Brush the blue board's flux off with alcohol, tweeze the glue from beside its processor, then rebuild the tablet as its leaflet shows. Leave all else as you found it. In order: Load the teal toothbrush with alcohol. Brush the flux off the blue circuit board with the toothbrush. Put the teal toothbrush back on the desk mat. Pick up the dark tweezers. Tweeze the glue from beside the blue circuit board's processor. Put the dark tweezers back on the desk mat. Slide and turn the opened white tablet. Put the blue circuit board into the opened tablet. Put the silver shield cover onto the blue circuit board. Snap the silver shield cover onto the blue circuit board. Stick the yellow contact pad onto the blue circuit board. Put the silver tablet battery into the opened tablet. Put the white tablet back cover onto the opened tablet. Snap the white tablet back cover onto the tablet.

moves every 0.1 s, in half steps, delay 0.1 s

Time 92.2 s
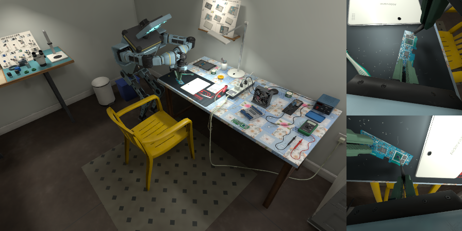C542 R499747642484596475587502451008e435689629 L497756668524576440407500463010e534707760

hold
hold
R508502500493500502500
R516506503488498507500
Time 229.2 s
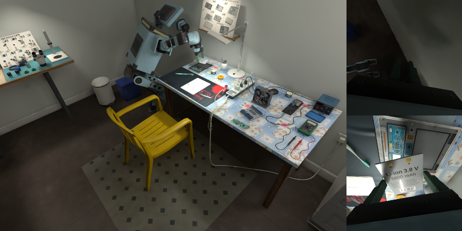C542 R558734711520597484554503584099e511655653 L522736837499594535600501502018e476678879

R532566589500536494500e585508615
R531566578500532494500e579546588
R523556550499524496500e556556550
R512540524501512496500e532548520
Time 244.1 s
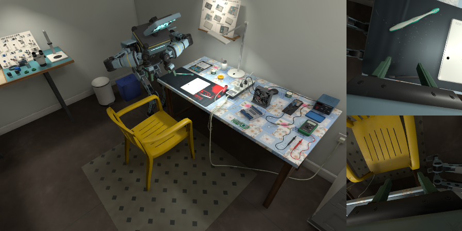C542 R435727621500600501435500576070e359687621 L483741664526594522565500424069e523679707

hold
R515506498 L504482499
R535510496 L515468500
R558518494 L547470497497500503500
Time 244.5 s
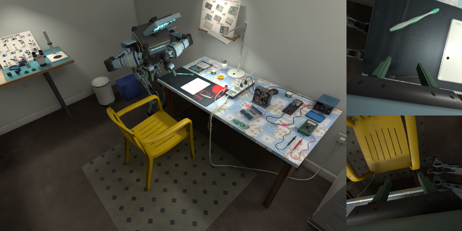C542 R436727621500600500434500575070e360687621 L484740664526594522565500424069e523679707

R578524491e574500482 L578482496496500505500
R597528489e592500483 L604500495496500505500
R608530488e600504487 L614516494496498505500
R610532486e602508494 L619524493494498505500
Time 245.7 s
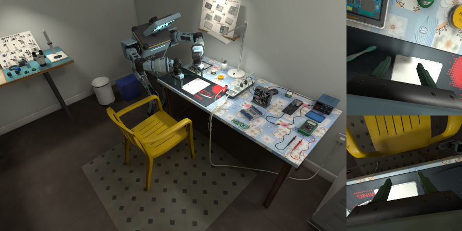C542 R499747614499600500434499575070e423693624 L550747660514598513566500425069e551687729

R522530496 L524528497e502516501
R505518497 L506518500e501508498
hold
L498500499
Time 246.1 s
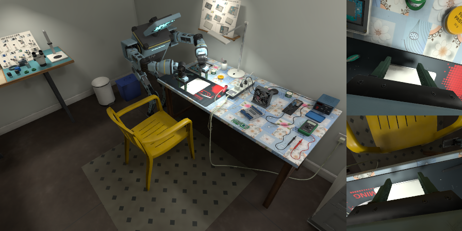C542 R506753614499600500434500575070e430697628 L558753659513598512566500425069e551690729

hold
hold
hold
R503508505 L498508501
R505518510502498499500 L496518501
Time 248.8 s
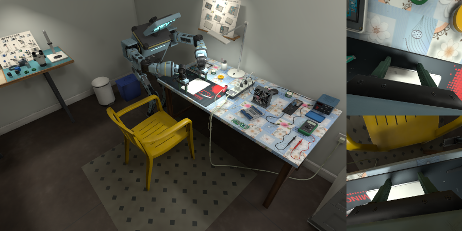C542 R507760616500600501433499575070e431700629 L557758659513598511566500425069e551692729

R507502504 L493500494
R510502509 L490502491
R511502512 L488502490
R515502513 L485502487
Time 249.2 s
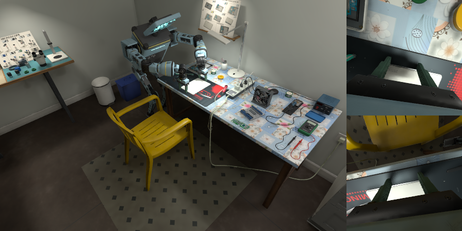C542 R507760617499600500433499575070e431700629 L556758659514598512566500425069e550692728

R518502516 L483502487
L482502484
R520502518 L480502484
hold
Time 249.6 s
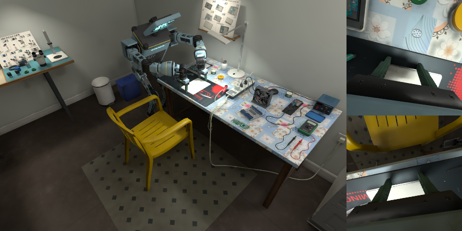C542 R508760616498600499433499574070e432700630 L556758659515598514566500425069e550692727

hold
hold
hold
R521502521
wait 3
R519484522 L477484485
R513468527 L474468488
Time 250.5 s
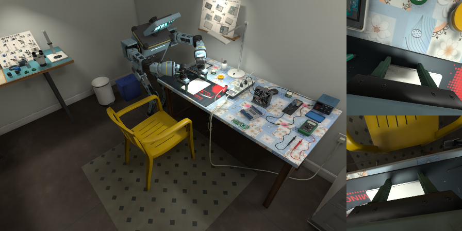C542 R508760616497600499433499574070e433700630 L556758659516598514566500425069e549692727

R500466544504500493500 L459466505
R487474559 L446476522
R486480563 L445480525
R489480557 L448480520
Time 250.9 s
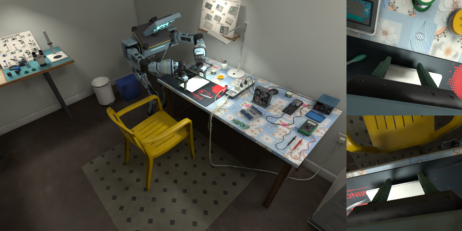C542 R504754621497600498433500575070e428698627 L553752663516598514566500425069e552689731

R494480550 L452480513
R497480545 L457480506e506484514
R506486535 L465486498
R515492527
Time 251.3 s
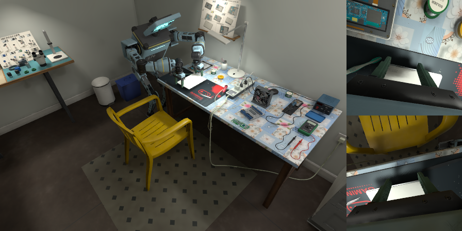C542 R499751627497600498433500575070e423697624 L548749669517598514566499425069e556686737

hold
hold
hold
B499499503
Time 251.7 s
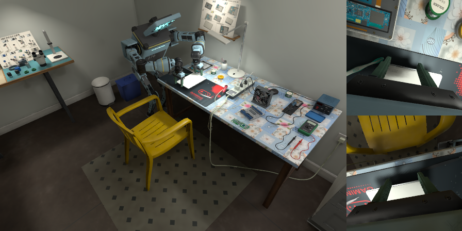C542 R498751628497600498434499575070e422697624 L547748670516598514566500425069e556685737

B498496513
B495491528
B493486542
B491481554
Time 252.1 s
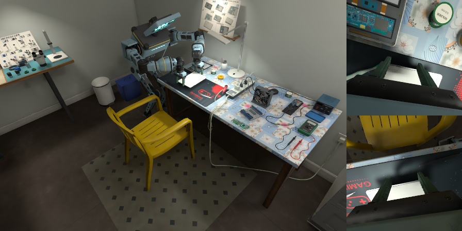C542 R503751632497600498429499571070e426696624 L549749677515598515570500429069e554685742

B490478563
B489476569
B489476572
B489476573
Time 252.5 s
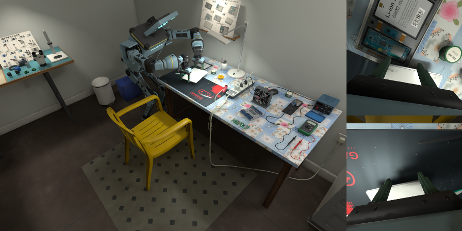C542 R515750647497600498417499556070e440696624 L551748700512598518583500444069e545685764

B489476570
B490478564
B492481555
B493485544
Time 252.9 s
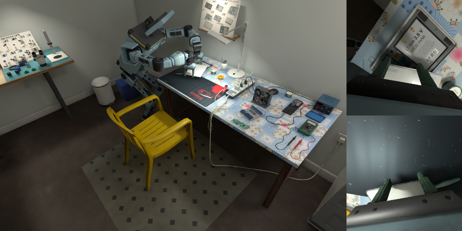C542 R524750665498600497407499538070e457696627 L549748724509598520592500462069e530686786

B495490531
B497495517
hold
hold
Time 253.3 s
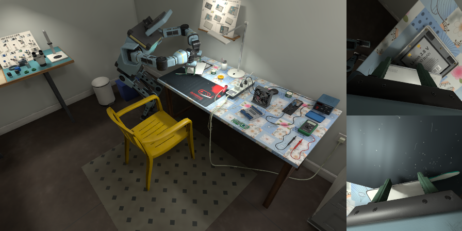C542 R527750672498600497405499530070e464696630 L547748734507598521595500469069e521685796

hold
hold
hold
R501494540509506496500 L497494480491506504500
R497494553509514496500 L507494490491514504500
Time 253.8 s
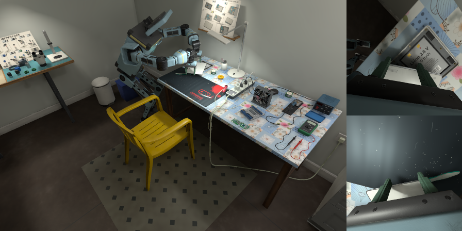C542 R527750672498600497405499530070e464696630 L548748734507598521595500469069e521685795

R494502565507522496500 L518502495491522504500
R492512569508526494500 L523512494491526504500
R492512569508526494500 L519514491491528504500
R493506567508526494500 L516510488492528506500
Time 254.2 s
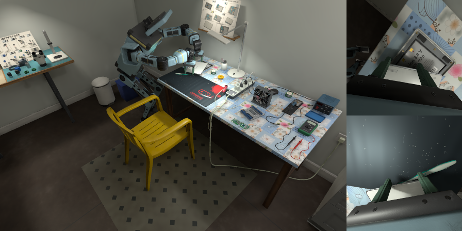C542 R525752680498600497410499544070e466698632 L554749737510598519590500456069e521686798

R493498567508528494500 L514504487492528506500
R497496568509528492500 L512502487492528506500
R498496570509528492500 L512500487492530506500
R502496571509528492500 L512500489493530508500
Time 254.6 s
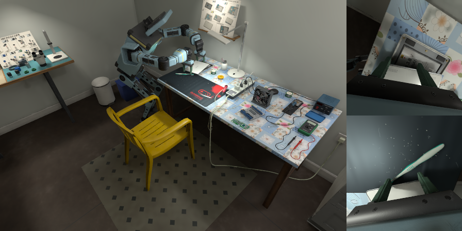C542 R521754689497600497420499560070e468699636 L561751740514598517580499439069e521688800

R506496566506526493500 L505504489493526508500
R508500559507522492500e514498529 L500508487493522508500
R513500539 L489508482
R516494523507506492500
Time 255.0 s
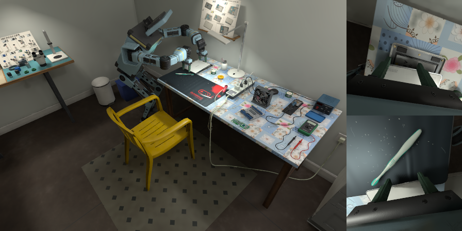C542 R519755700496600498432499573070e470700641 L567751743516598514568499427069e521689802

L476502476
hold
L478500477493504508500
R511494512 L483500480
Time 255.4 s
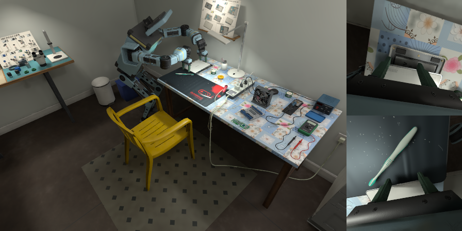C542 R519755701496600498432499574070e471700642 L567752743517598514567499426069e521689802

R508494509 L486500483
R507494506 L487502486
R507496506 L489502488
R507496506 L490500491
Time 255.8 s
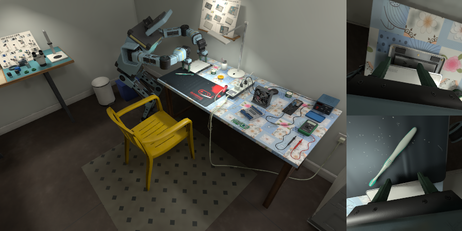C542 R518754700498600499433499574070e470700641 L567752743515598513566499425069e521689802

R507496506
R505496504 L492500491
hold
hold
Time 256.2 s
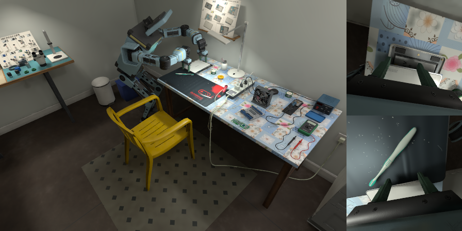C542 R518754700499600500433499574070e470700640 L567752743514598512566499425069e521689803

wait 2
R518498511 L502502501
R528500519 L513502506499502502500
R534502527501504496500 L521504512
R539502530 L527506514499504504500
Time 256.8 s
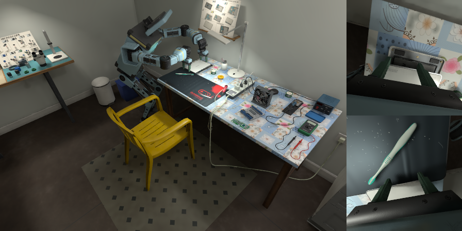C542 R520755702499600500433499574070e471700643 L569752744515598512566499425069e521690803

R542502529 L529506515
R538502526 L524508511
R528506519 L515512504498504501500
R518510511 L505514497
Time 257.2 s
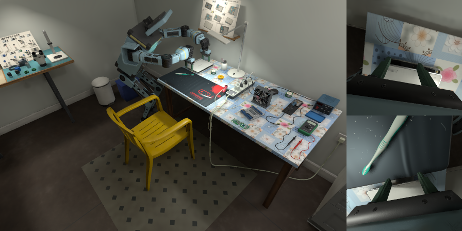C542 R527756707499600500434499575070e474701651 L577753749514598512566500425069e521691802

R510506507
L492504491
R507498506
R507498506503502497500
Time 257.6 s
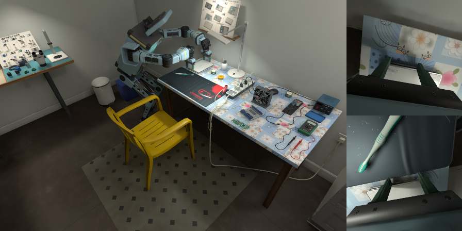C542 R529757708499600500434500575070e475702653 L578755749515598512565499424070e521692802

hold
R506500508503504497500 L492502493
L492504493
R506500508 L492504491499504504500
hold
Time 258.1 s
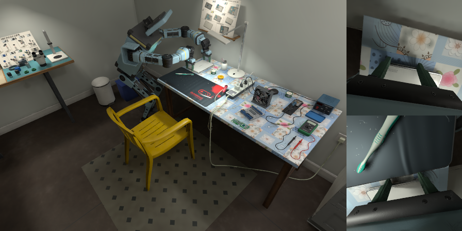C542 R528758708499600500434499576070e475702653 L578755750515598512565499424070e521692802

hold
hold
R507500504 L492502491
R507502504 L492504491
hold
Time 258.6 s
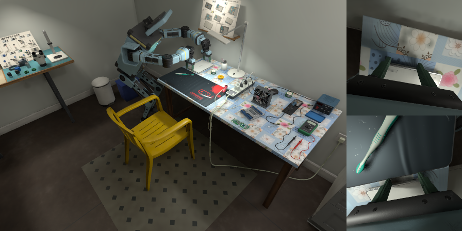C542 R528759708499600500435499576070e475702653 L579756749515598512565500424070e521693802

hold
R503496503 L493504494
R499496502 L497504497
R497498497 L501502498
R495496494501502498500 L504500501
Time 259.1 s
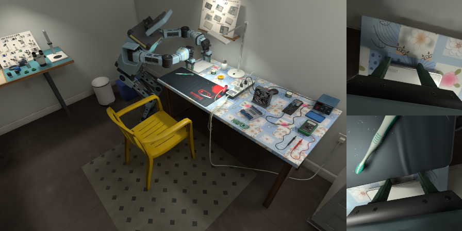C542 R528758709500600501435499576070e474703652 L579756749514598512564500423069e521693802

R497488497 L501492502
R502480501 L501484498
R516484501497500503500 L498486485501500496500
R529492500494502505500 L498494470504500495500
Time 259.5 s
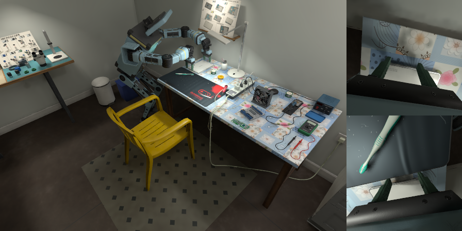C542 R528756708500600500436500576070e474702651 L579754749514598511564500423069e521692801

R535498500494502505500 L498498464506502493500
R535500500494502505500 L499500466506500493500
R521500500495500503500 L498498479504500495500
hold
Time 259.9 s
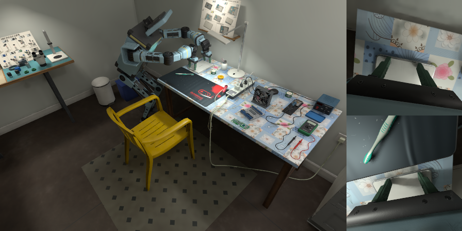C542 R535755708496600497437500577070e477700660 L578754742518597515564500423069e521692795

R500500500
hold
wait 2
R500504500 L500506500e501496498
R502508501 L500510500
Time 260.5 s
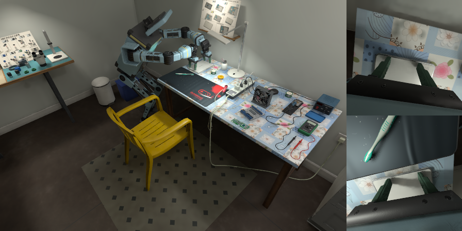C542 R535755708496600496436501577070e477700662 L578753742519597515564500423069e521692795

R502508501e499496502
L500502500
hold
hold
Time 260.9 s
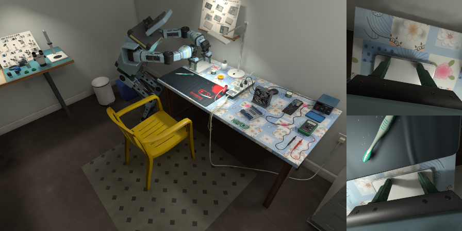C542 R536756708496600496436501577070e477699662 L578754742519597515564500423069e521691794

L500502500
R500506500 L500506500
R500512500 L500510500
R501514498 L500512500
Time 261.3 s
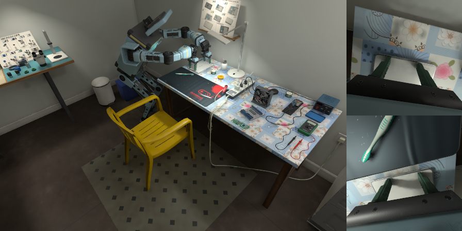C542 R536757708496600496436501577070e477700662 L578755742519597515564499423069e521692794

R501516498
R501516498 L500514500
hold
R499516498 L500514500
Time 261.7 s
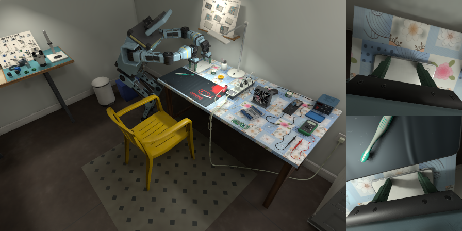C542 R536757708496600497436500577070e477700662 L578755742520597515564499423069e521692794

hold
L500516500
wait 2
R499500498 L498502501
R493482494496498501500 L492488500501504502500
R477462485493490502500 L473472500502510501500
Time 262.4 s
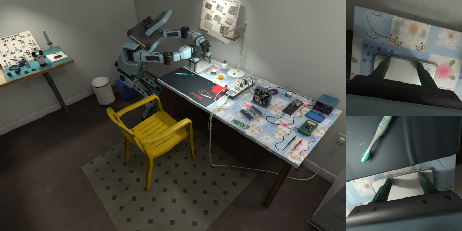C542 R535757708496600497436500577070e477700662 L578755742519597515563500423069e521692794

R457448475493480502500 L452460501503516497500
R443458467493472504500 L434464499504522495500
R438474461492468506500 L425472499504526495500
R435482460492466506500 L423474500503528497500e493476544
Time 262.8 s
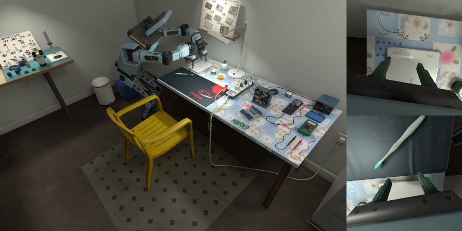C542 R526748702495599491424502565070e475696653 L566748742524596514552500415069e521687802

R435480460492466506500e479480444 L423474498503528497500e491472537
R433480459490466505500 L425474499503528497500
R435478460490466505500e473462450 L434474497503524497500
R433484459492466506500e472462452 L448486499502518499500
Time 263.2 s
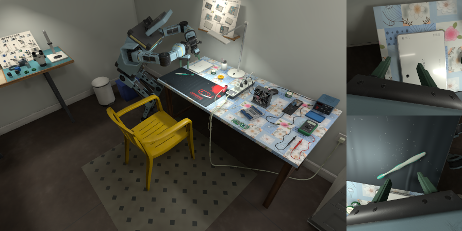C542 R512743694496598483410504544070e470692641 L550742742531595511533500406069e519682811

R437480461492468506500e470460454 L467488499502512499500
R437482461492468506500e470458460 L483496501
R440482464492468506500e469456464
R451486469493474504500 L500500500499500502500
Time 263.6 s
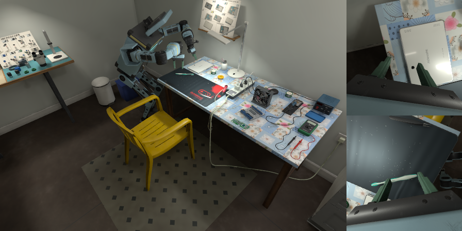C542 R500740686497597477403503523070e464683630 L544740742533594510526501403069e518680813

R466490480495482503500
R482498491497492503500
R495498496
hold
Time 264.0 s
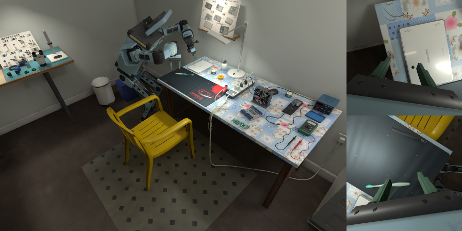C542 R492738681499596473400501509070e460680626 L544740742532594510526501403069e518680813

hold
hold
hold
hold
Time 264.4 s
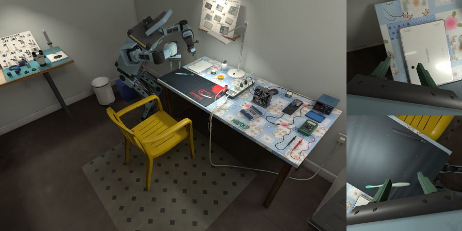C542 R492738681498596473400501509070e460680626 L544740742532594510526501403069e518680813

hold
hold
hold
hold
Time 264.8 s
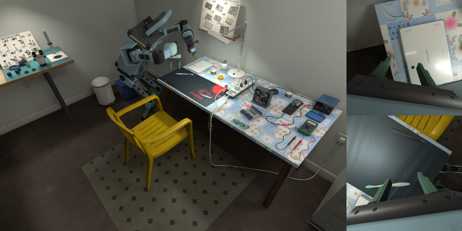C542 R492738681498596473400501509070e460680626 L544740742532594510526501403069e518680813

done
